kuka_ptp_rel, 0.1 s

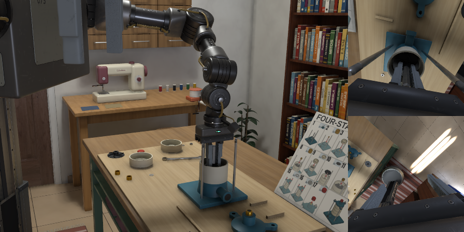R joints -19 135 28 111 -73 39 137, 425 -435 536, 0 0 -100, 0 -100 0, 110. L joints 84 32 -118 96 -59 -9 -82, 495 259 125, 1 -1 -100, -82 -57 0, 19. Torso joints 932. Base. Camera 622 -880 579, -21 94 -26, 98 22 0

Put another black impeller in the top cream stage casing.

L: GRIP(33.2)
